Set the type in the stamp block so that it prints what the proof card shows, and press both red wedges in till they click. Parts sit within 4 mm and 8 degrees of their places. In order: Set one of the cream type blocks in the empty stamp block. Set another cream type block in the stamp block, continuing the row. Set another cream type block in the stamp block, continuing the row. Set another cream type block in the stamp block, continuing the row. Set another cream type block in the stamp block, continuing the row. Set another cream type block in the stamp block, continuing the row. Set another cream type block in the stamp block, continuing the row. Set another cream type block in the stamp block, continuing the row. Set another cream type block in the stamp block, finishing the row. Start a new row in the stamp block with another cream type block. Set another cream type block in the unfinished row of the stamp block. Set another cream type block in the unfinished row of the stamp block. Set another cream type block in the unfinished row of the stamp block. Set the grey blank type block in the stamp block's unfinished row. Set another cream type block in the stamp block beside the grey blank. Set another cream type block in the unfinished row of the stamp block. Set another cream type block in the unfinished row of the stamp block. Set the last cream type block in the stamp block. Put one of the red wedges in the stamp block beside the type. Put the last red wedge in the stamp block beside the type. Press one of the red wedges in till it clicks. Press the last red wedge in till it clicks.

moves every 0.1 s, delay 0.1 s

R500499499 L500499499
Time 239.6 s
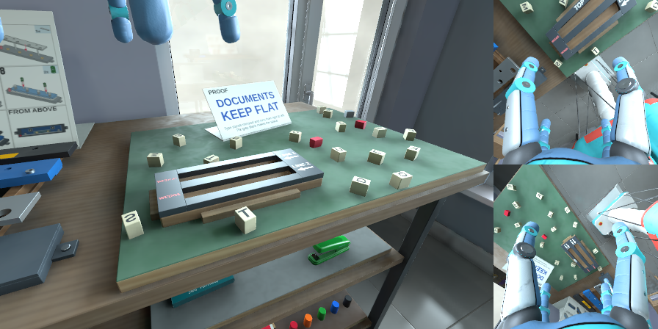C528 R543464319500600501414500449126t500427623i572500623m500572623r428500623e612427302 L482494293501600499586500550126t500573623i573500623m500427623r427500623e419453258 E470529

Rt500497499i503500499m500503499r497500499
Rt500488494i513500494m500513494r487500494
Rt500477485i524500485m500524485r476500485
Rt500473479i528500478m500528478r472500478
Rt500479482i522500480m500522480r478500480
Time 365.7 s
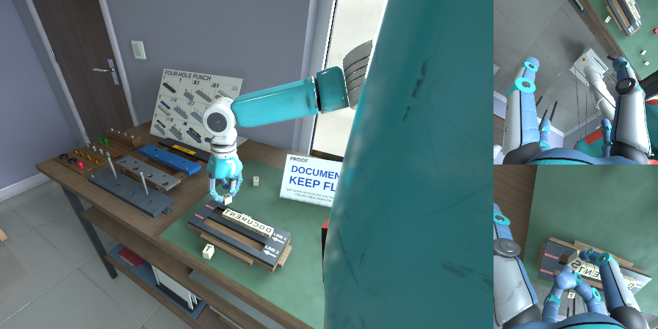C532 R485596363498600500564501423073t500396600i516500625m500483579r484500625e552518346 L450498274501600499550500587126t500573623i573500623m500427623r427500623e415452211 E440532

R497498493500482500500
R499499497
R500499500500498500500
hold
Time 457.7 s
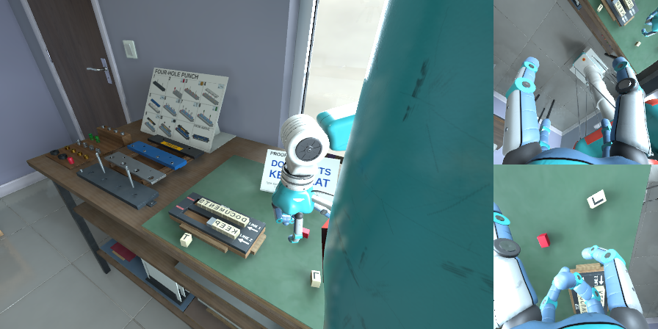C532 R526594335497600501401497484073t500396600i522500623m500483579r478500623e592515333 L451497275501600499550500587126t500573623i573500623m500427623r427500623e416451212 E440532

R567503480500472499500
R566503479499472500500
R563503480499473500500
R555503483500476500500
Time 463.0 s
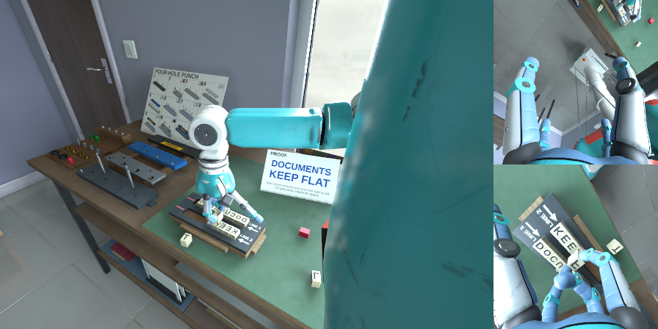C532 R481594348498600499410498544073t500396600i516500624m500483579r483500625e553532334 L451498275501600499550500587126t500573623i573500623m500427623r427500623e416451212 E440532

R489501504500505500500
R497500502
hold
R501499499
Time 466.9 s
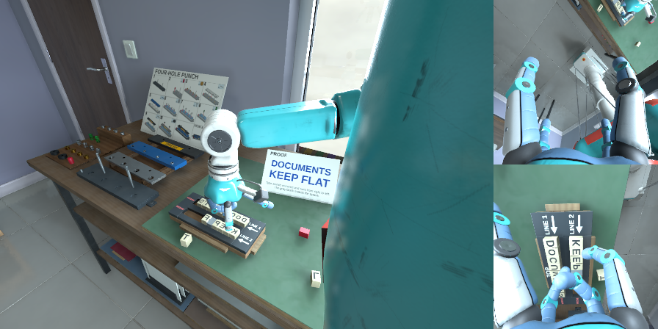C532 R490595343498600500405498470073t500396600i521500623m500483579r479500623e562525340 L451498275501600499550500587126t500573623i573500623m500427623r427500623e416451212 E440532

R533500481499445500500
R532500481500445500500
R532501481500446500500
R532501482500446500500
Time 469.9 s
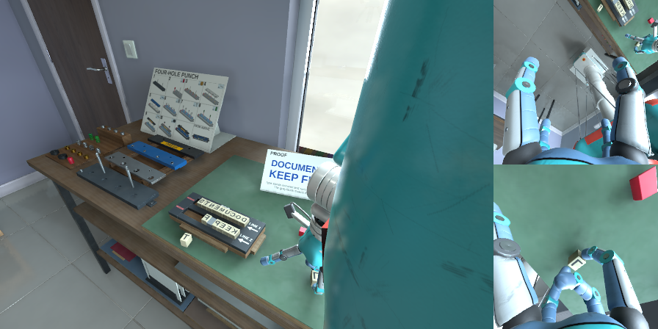C532 R533606316499600500598501482073t500396601i521500624m500483579r479500624e579504347 L451497275501600499550500587126t500573623i573500623m500427623r427500623e416451212 E440532

Ri496500499r504500499
Ri496500499r505500499
Ri496500499r505500499
Ri496500499r505500498
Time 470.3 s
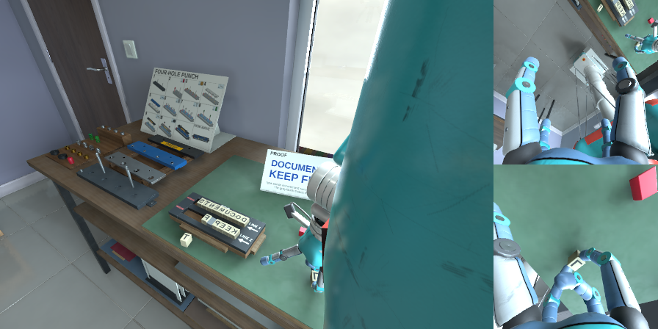C532 R533606316499600500598501482073t500396601i517500624m500483579r483500624e579504347 L451497275501600499550500587126t500573623i573500623m500427623r427500623e416451212 E440532

Rr506500498
hold
Ri495500499r506500498
Ri495500498r506500497
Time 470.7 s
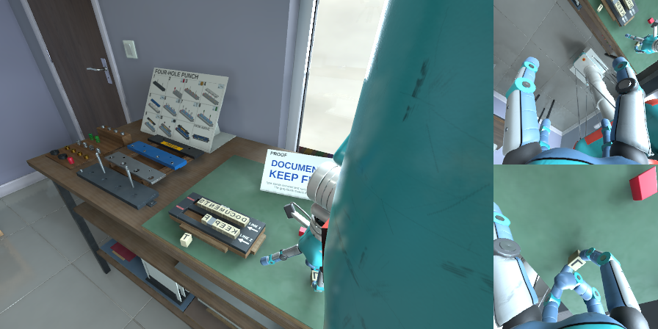C532 R533606316499600500598501482073t500396601i517500624m500483579r484500624e579504347 L451497275501600499550500587126t500573623i573500623m500427623r427500623e416451212 E440532

Ri494500498
R499496501500502500500
R498493502500505500500
R493490505500513500500
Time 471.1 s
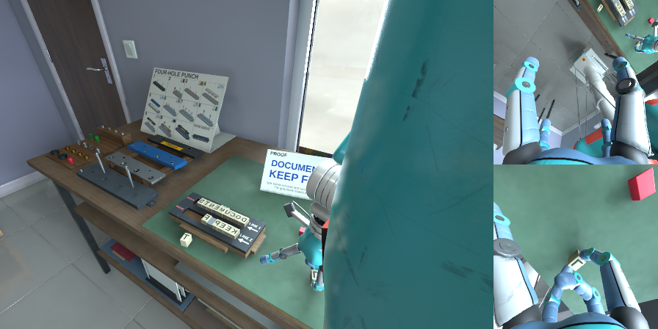C532 R533605316499600500598501480073t500396601i517500625m500483579r485500624e579504347 L451497275501600499550500587126t500573623i573500623m500427623r427500623e416451212 E440532

R487489508500522500500
R480489512500532500500
R475489514500540500500
R471490517500547500500e497511496
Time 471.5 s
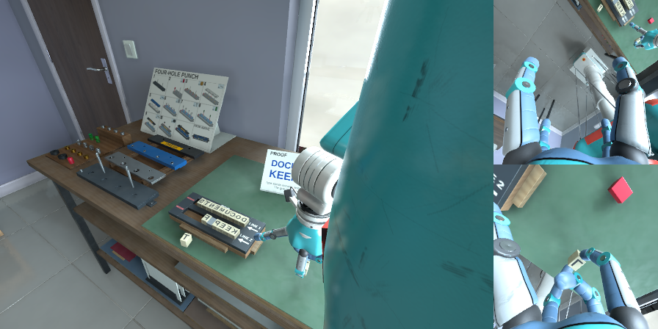C532 R526601320499600499583501445073t500396601i517500625m500483579r485500624e578503348 L451497275501600499550500587126t500573623i573500623m500427623r427500623e416451212 E440532

R468491519500552500500
R468491519500554500500
R466491519501554500500
R466492519501554500500
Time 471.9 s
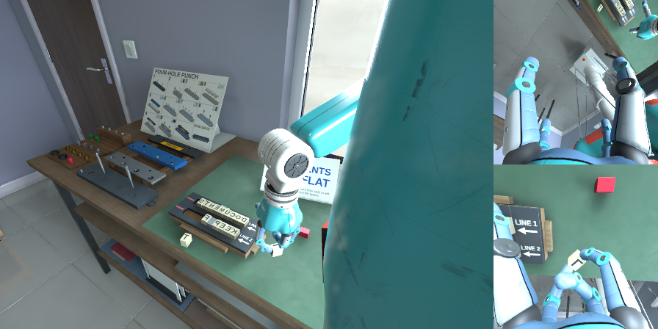C532 R512597328498600499522499402073t500396601i517500625m500483579r485500624e576508346 L451497275501600499550500587126t500573623i573500623m500427623r427500623e416451212 E440532

R466492519500555500500
R466493519500554500500
R466494519501554500500
R466496519501555500500e477526488
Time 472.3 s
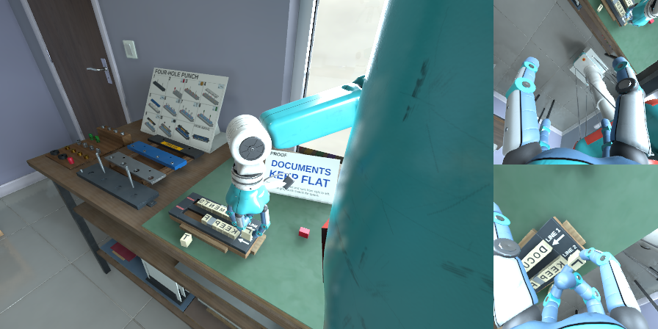C532 R498594337498600499444498417073t500396601i517500625m500483579r485500624e569517344 L451497275501600499550500587126t500573623i573500623m500427623r427500623e416451212 E440532

R466497519501555501500
R466498519500554501500
R467498519500553500500
R469499517500550500500
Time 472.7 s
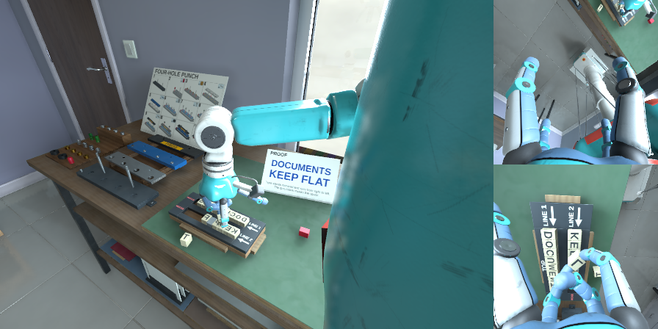C532 R484594345497600499401497483073t500396601i517500625m500483579r485500624e558527339 L451497275501600499550500587126t500573623i573500623m500427623r427500623e416451212 E440532

R472500515501545500500
R477501512501536500500
R483501510501528500500
R490501506500517500500
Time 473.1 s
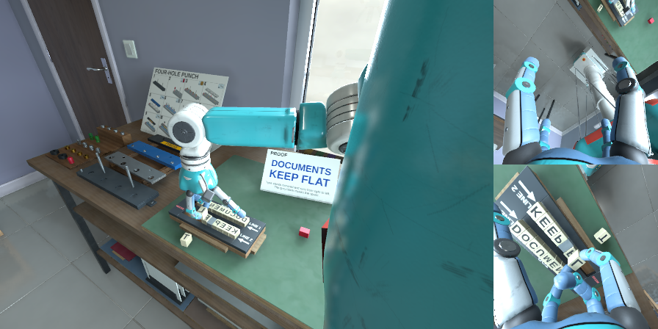C532 R473594351498600499410499543073t500396601i517500625m500483579r485500624e545532334 L451497275501600499550500587126t500573623i573500623m500427623r427500623e416451212 E440532

R496501503500508501500
R499500500
hold
hold
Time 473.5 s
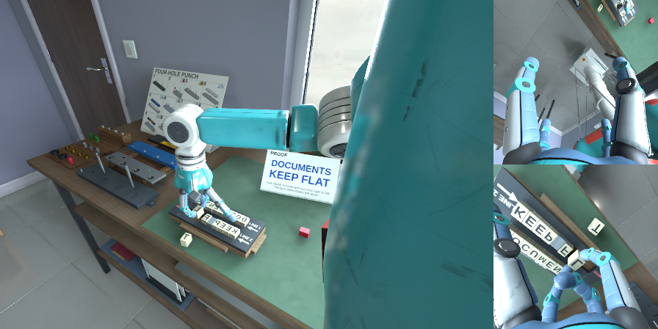C532 R470595352498600499415498553073t500396601i517500625m500483579r485500624e541533333 L451497275501600499550500587126t500573623i573500623m500427623r427500623e416451212 E440532

hold
R502502500
R503505501500499500500
R503506502
R502506502500499500500
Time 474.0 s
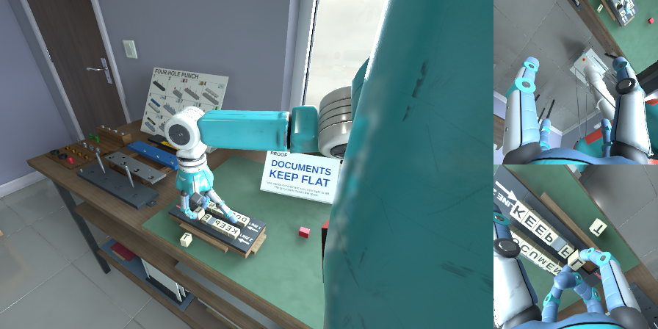C532 R471597353498600499415498552073t500396601i517500625m500483579r485500624e541534333 L451497275501600499550500587126t500573623i573500623m500427623r427500623e416451212 E440532

R502505502
R502505501
R502505500
R502505499
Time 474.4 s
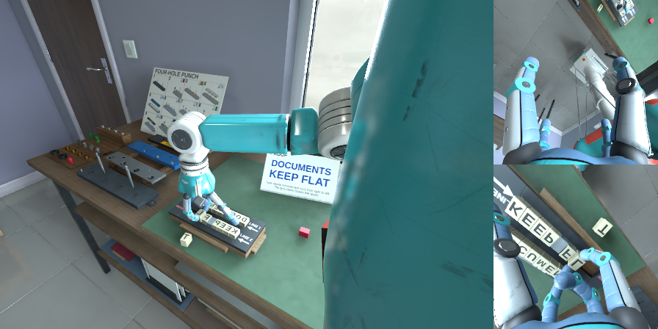C532 R472600353498600499414498552073t500396601i517500625m500483579r485500624e541534333 L451497275501600499550500587126t500573623i573500623m500427623r427500623e416451212 E440532

hold
R501500499
hold
hold
Ri502500500r497500500
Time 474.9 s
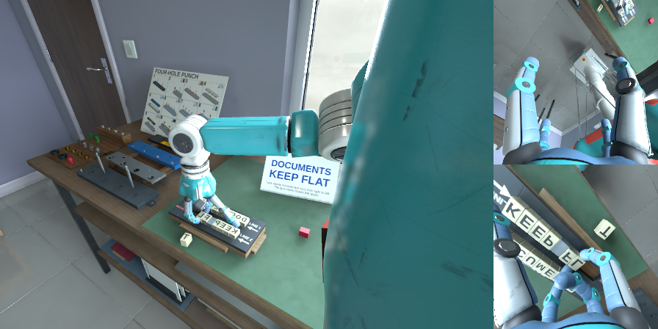C532 R472601353498600499414498552073t500396601i517500625m500483579r485500624e541534332 L451497275501600499550500587126t500573623i573500623m500427623r427500623e416451212 E440532

Ri503500500
hold
Rr497500500
hold
Ri501500500r497500500
Ri502500500
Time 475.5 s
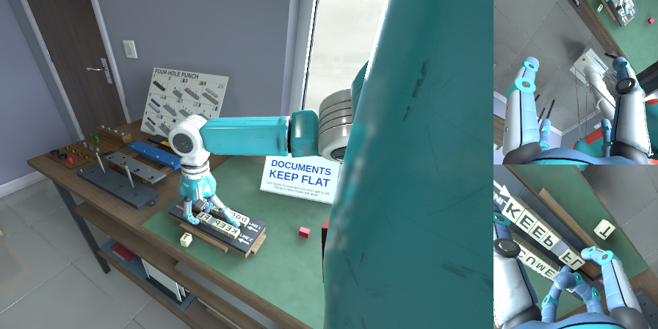C532 R472601353498600499414498552073t500396601i520500625m500483579r481500624e541534332 L451497275501600499550500587126t500573623i573500623m500427623r427500623e416451212 E440532

hold
hold
R503492500500502500500
R508485500500505500500i501500499
R519483500500512500500
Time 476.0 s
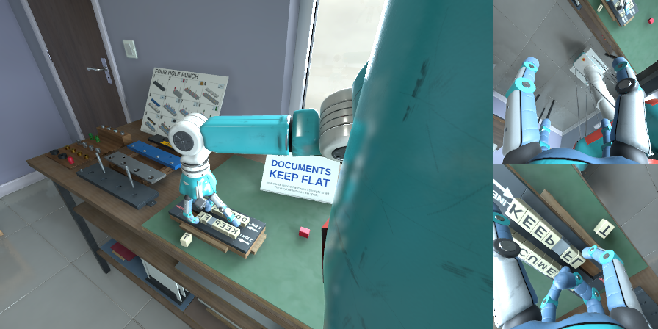C532 R473599353498600499416498554073t500396601i522500625m500483579r479500624e542534332 L451497275501600499550500587126t500573623i573500623m500427623r427500623e416451212 E440532

R532484500500520500500i500500499
R547488501500529500500
R558491502500536500500
R565495502500540500500
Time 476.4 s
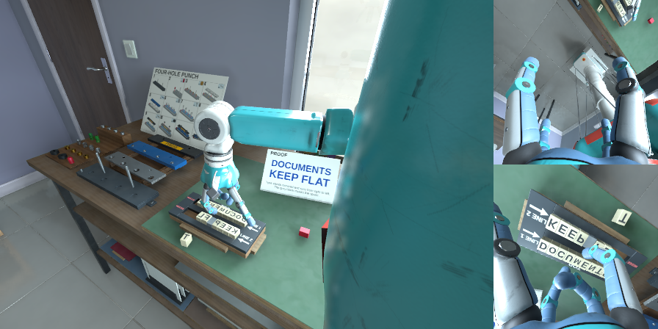C532 R488594354498600500438499579073t500396601i522500624m500483579r479500624e555535331 L451497275501600499550500587126t500573623i573500623m500427623r427500623e416451212 E440532

R568497503500543500500
R570499503500545500500
R571500503500545499500
R571501503500545499500
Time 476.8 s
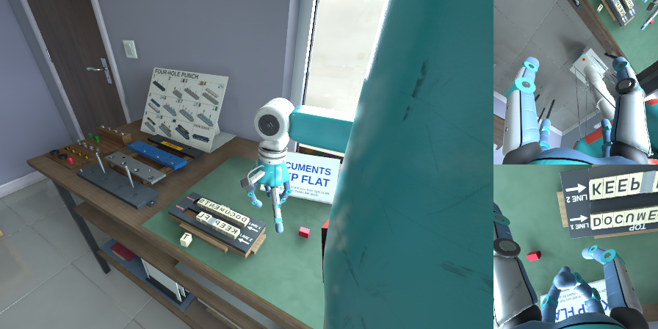C532 R518593356498600501498499600073t500396601i522500624m500483579r479500624e578536320 L451497275501600499550500587126t500573623i573500623m500427623r427500623e416451212 E440532

R570502503500545500500
R570503503500544500500
R571504503500544500500
R571504503500545500500
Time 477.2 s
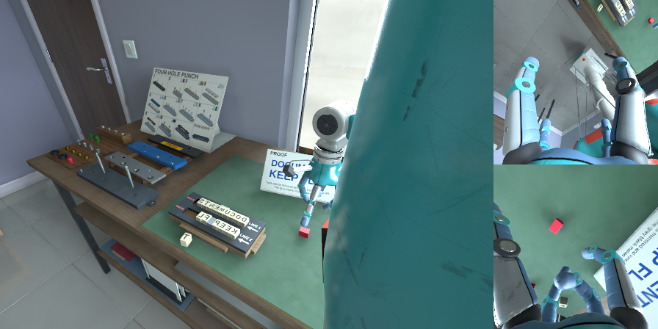C532 R549594357499600501561500580073t500396601i522500624m500483579r479500624e594534304 L451497275501600499550500587126t500573623i573500623m500427623r427500623e416451212 E440532

R570504503500544499500
R567504503500542499500
R562504503500539499500
R551503502500532500500
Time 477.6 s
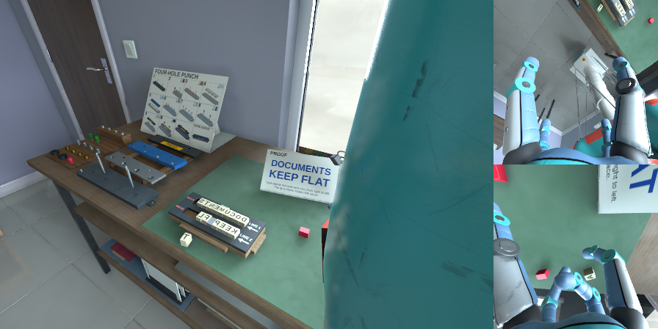C532 R579596358500600501596500527073t500396601i522500624m500483579r479500624e600533291 L451497275501600499550500587126t500573623i573500623m500427623r427500623e416451212 E440532

R539502502501524500500
R524502501501515500500
R511501500500507499500
R503500500500502499500
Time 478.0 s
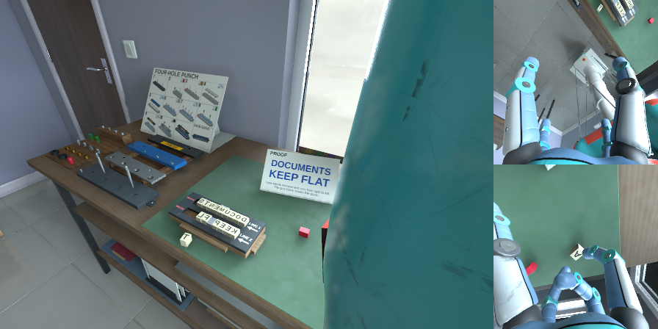C532 R594598359500600501600500495073t500396601i522500624m500483579r479500624e600533288 L451497275501600500550500587126t500573623i573500623m500427623r427500623e416451212 E440532

R501499501
R500499500500500500500
hold
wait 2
R500503500
